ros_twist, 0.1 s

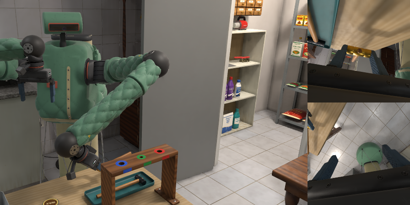R 638 75 296, 0 0 -100, 0 -100 0, 110. L 743 336 54, -56 37 -74, -56 -83 1, 54. Camera 1803 574 685, -95 -3 -31, -4 100 3

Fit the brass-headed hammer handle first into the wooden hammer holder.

right_twist: {linear: {x: -0.006, y: -0.005, z: 0.004}, angular: {x: 0.00, y: 0.00, z: 0.00}}
right_gripper: {position: 0.110}
left_twist: {linear: {x: 0.017, y: 0.037, z: 0.232}, angular: {x: -0.24, y: -0.37, z: -0.01}}
left_gripper: {position: 0.044}
